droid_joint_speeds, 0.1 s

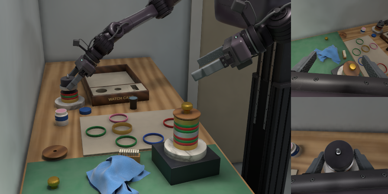R joints 29 51 -48 83 -19 -34 -103, 645 -334 90, 71 -6 -70, -8 -100 0, 69. L joints -20 47 44 122 -74 2 -123, 458 332 323, 67 -51 -54, -61 -79 -1, 110. Torso joints 821. Base. Camera 922 1054 587, -37 -85 -37, -91 40 0

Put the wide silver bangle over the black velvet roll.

[-0.02, -0.07, -0.04, -0.10, 0.10, -0.02, -0.01, 0.26, 0.00, 0.00, 0.00, 0.00, 0.00, 0.00, 0.00, 0.00, 0.000, 0.000, 0.000, 0.00]
